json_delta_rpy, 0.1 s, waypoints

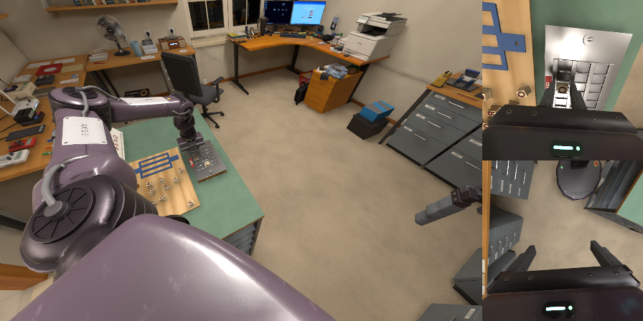R 387 -217 380, 0 0 -100, 0 100 0, 110. L 429 549 51, 0 0 -100, 89 -46 0, 28. Base. Head 35 50. Camera 118 46 661, 52 37 -77, 57 -82 0

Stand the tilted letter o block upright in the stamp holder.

{"right": {"position": {"x": 0.0, "y": -0.7, "z": -0.7}, "rotation": {"roll": 0.1, "pitch": -0.1, "yaw": 0.0}}, "left": {"position": {"x": 0.3, "y": -0.2, "z": -0.1}, "rotation": {"roll": 0.3, "pitch": -0.1, "yaw": -0.5}}, "base": {"forward": 0.5, "left": -0.2, "turn_left": 0.0}, "head": {"pan": -0.8, "tilt": 0.0}}
